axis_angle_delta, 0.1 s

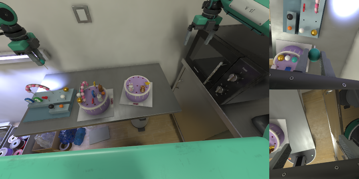R 653 -378 349, 0 1 -100, 0 -100 -1, 110. L 602 452 302, 0 0 -100, 100 7 0, 25. Base. Camera 130 -4 633, 61 -4 -79, -7 -100 0

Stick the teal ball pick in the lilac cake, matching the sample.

right position: 0.0 0.0 0.0; rotation: 1.00 0.04 0.05 0.1
left position: 0.4 -5.3 0.8; rotation: -0.01 0.13 -0.99 0.5; gripper: 2.2
base: 0.0 0.0 0.0
